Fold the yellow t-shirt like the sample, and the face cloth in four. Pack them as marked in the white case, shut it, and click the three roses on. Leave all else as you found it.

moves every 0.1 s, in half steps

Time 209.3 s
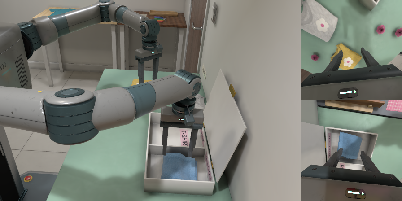C532 R528655413500600500400500506075e461579360 L502654536500600500425500433074e443584598

R490466489500498500496 L490502558502452499503
R490466487 L490504553500452500500
R489466485500498500497 L491504551500450500503
R488468484 L491504546500452500500
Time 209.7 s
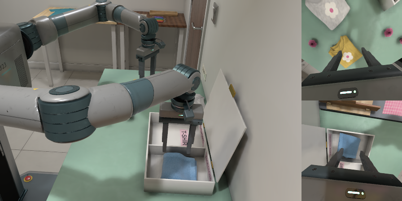C532 R526650412500600500400500505068e460577358 L501655545500600500445500416080e438585602

R486468480500500500496 L492504544500452500504
R485470478 L492504539500452500500
R482468475500500500495 L493506537500452500500e484498512
R477466471500498500500 L493510537500452500500e485502511
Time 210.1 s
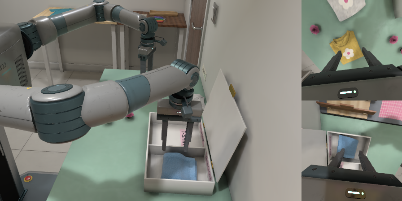C532 R524646409500600500400500505059e458574355 L500656551500600500469500405084e434587606

R474464464500498500494 L491518537500452500500e484504512
R468464456 L490536536500456500500
R466464452500498500497 L489552534500462500503
R467470454e472482460 L492558526500470500500
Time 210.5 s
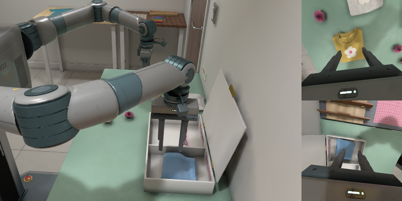C532 R520640402501600500400501504050e454572349 L499662557500600500492500400087e431588608

R472476460 L493552519500478500500
R480486472 L495534509
R488492484
hold
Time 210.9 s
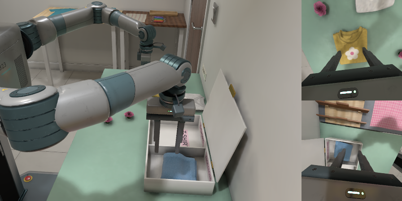C532 R517638398500600500400500504050e450569344 L498668559500600500499500400087e430591609

hold
R497498499
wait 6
R496498497
hold
hold
R503502505500500500497
R507508514500500500493
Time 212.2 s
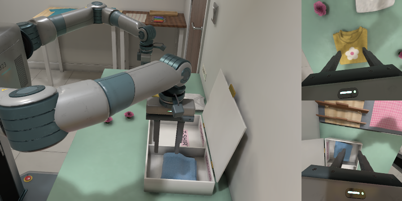C532 R517638398500600500400500504047e450569344 L498668559500600500499500400087e430591609

R513516527
R515522537502500499494
R519528544
R521530550502500499493
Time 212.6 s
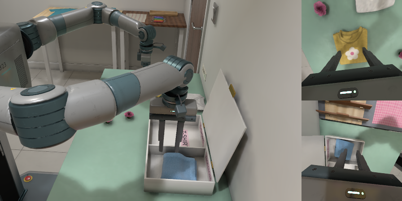C532 R519641403500600500400500504037e453571348 L498668559500600500499500400087e430591609

R522534551
R522538551500500500493
R523540549
R523544549500500500492
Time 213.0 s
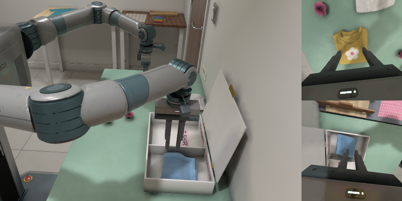C532 R523647411500600500400500504023e458574356 L498668559500600500499500400087e430591609

R521546545
R521550543501500497494
R518554538
R515558533
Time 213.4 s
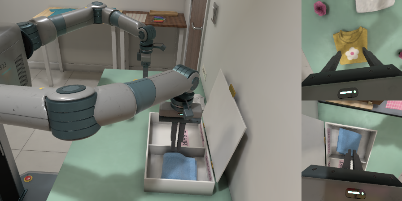C532 R527655418500600500400500504008e462579362 L498668559500600500499500400087e430591609

R513560527
R512562521500500500500
R510560515
R505558511
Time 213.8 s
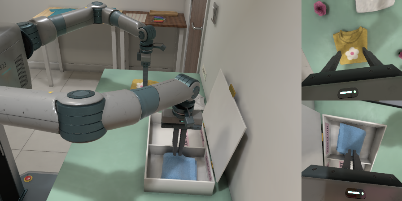C532 R529665422500600500400500504008e465585367 L498668559500600500499500400087e430591609

R502548504
R498540501
hold
R497512499
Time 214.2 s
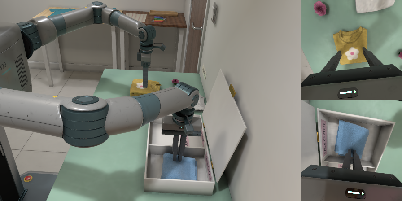C532 R530672423500600500400500504008e465589368 L498668559500600500499500400087e430591609

hold
hold
hold
hold
R499504498
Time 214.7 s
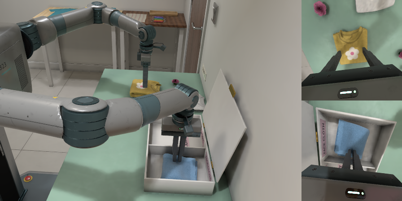C532 R530672423500600500400500504008e466589368 L498668559500600500499500400087e430591609

R499506498
hold
R497500499500500500506
hold
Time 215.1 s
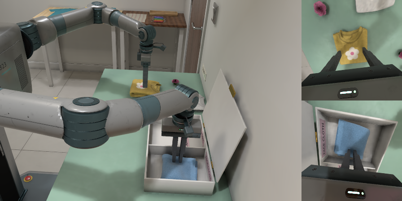C532 R530673423500600500400500504014e466590368 L498668559500600500499500400087e430591609

R497498499
R497500499
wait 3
R499502498
hold
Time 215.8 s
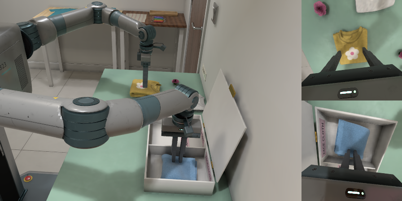C532 R530673423500600500400500504014e466590368 L498668559500600500499500400087e430591609

hold
hold
hold
hold
R496502497
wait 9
R499502498
hold
R499500498
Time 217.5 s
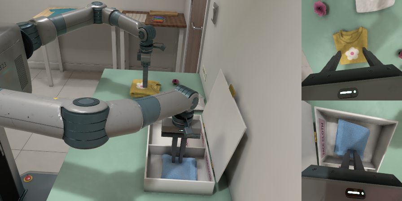C532 R530674423500600500400500504014e466590368 L498668559500600500499500400087e430591609

hold
R497500499
hold
hold
hold
R499502498
hold
R499500498
hold
hold
R499502498
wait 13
R496500497500500500505
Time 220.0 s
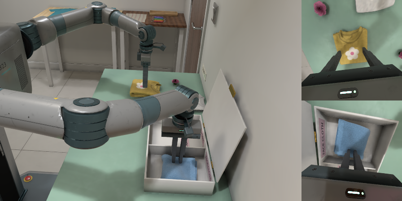C532 R530674423500600500400500504014e466590369 L498668559500600500499500400087e430591609

hold
hold
R499498498
R499494498502500499506
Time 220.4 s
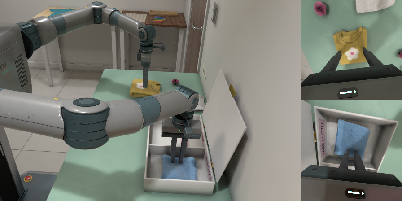C532 R530674423500600500400500504024e466590368 L498668559500600500499500400087e430591609

R499496498
R497500499502500499505
hold
R497502499499500498506
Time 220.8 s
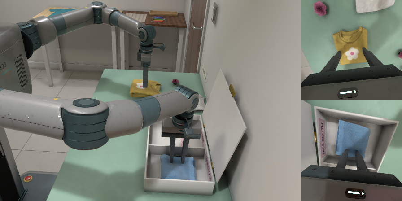C532 R530674423500600501400500504035e466591368 L498668559500600500499500400087e430591609

hold
R497500499500500500506
R497500499
R497500499500500500505
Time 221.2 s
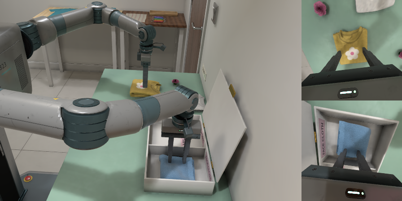C532 R530674423500600501400500504045e466590368 L498668559500600500499500400087e430591609

R497502499
R497502499500500500506
R497500499
R496500497500500500506
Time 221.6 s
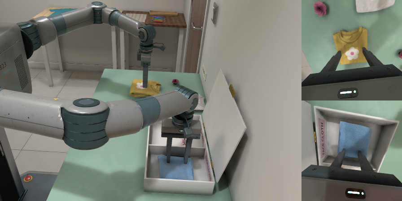C532 R530674423500600500400500504057e466591368 L498668559500600500499500400087e430591609

hold
R496500497500500500505
R499502498
hold
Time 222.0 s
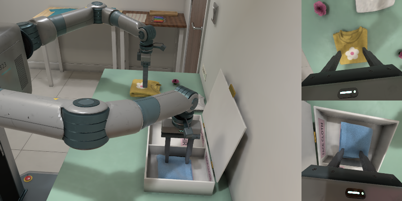C532 R530674423500600500400500504061e466591368 L498668559500600500499500400087e430591609

hold
R497500499
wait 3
R499486498
R498472496500500500497
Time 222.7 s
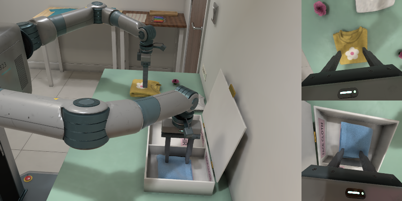C532 R530674423500600500400500504062e466591368 L498668559500600500499500400087e430591609

R496450497
R496434495
R496418495
R494410492499500498494
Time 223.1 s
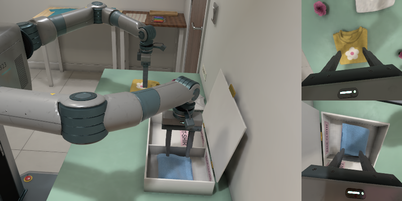C532 R530664423500600500400500504053e465586368 L498668559500600500499500400087e430591609

R489406481
R480410467500500500496
R472418451
R465428441500500500496
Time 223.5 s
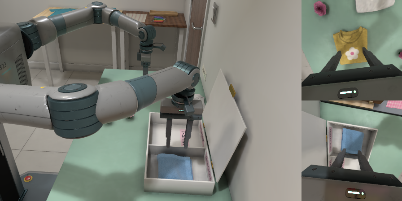C532 R527651418500600500400500504044e462578363 L498668559500600500499500400087e430591609

R461436432
R460442430500500500497
R458452431
R462458434e464478444
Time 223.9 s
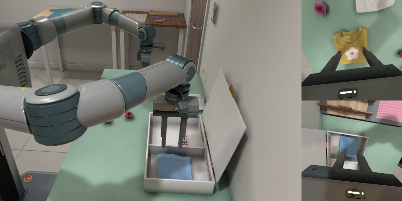C532 R521642408501600500400501504041e456573353 L498668559500600500499500400087e430591609

R466468443e469482453
R472474451
R481484469
hold
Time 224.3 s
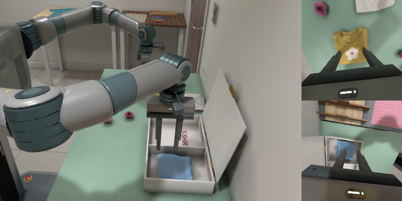C532 R517638401501600500400501504041e452571346 L498668559500600500499500400087e430591609

hold
hold
hold
L496508497502498499497
L496520497
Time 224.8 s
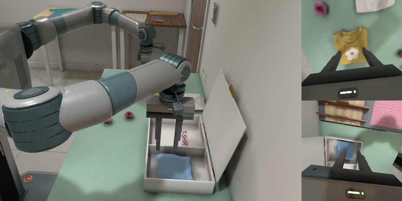C532 R517638400500600500400500504041e451571345 L498668559500600500499500400084e430591609

L496530495
L496532495
L496522497
hold
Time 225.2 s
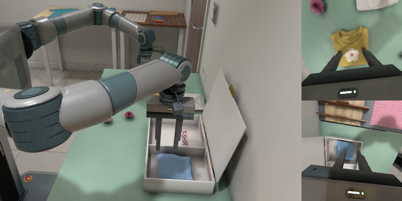C532 R517638400500600500400500504041e451571345 L498673559500600500500500400084e430592609

hold
hold
hold
L499502498
L499510498
